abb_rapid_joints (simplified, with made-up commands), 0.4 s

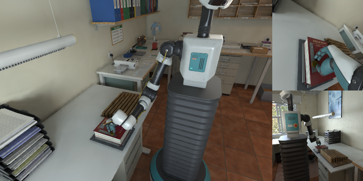R joints 8 17 80 -18 -105 113, 345 -460 100, 1 -2 -100, -50 -87 1, 18, tips 4 35 121, 24 68 125, 8 68 125, -10 41 62, -22 40 56. Torso joints 439. Base. Camera 940 25 864, -77 -37 -51, -41 91 -4
MoveAbsJ [8.1,17.5,80.5,-17.5,-104.5,113.2], v10, fine, tool0;
g_MoveTo 17.7;
Set_thumb [4.0,35.5,120.7];
Set_index [24.1,67.8,125.2];
Set_middle [7.5,68.5,125.1];
Set_ring [-10.3,40.9,62.2];
Set_little [-21.7,39.6,55.6];
Set_torso [439.2];
Set_base [0.0,0.0,0.0];

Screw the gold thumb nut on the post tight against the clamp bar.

MoveAbsJ [-3.5,19.0,91.4,-20.5,-86.6,92.2], v150, fine, tool0;
g_MoveTo 36.3;
Set_thumb [16.0,21.2,125.2];
Set_index [24.1,69.8,125.2];
Set_middle [6.5,70.5,125.1];
Set_ring [-10.3,41.3,65.1];
Set_little [-21.8,39.6,58.0];
Set_base [0.3,0.0,0.0];
